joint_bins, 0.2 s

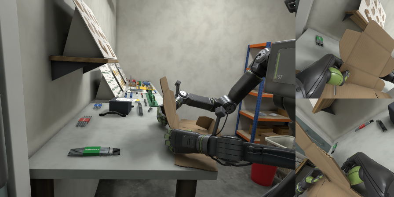R joints 25 16 -13 80 74 -54 30, 572 -70 903, -5 95 -31, 99 -1 -17, 8, tips 14 36 124, 21 60 125, 4 59 125, -13 57 121, -27 60 109. L joints 24 25 -25 77 100 -37 3, 567 83 886, 2 -95 -31, -100 1 -8, 0, tips 23 -46 120, 22 -62 126, 5 -57 125, -12 -57 120, -21 -57 108. Torso joints 435. Base. Camera 722 729 1144, -7 -98 -19, -100 6 5

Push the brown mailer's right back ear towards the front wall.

128 128 128 128 128 128 128 3 128 130 127 128 126 128 128 125 128 128 126 129 128 125 128 128 128 128 128 128 128 128 0 128 128 128 128 128 128 128 128 128 128 128 128 128 128 128 128 128 128 128
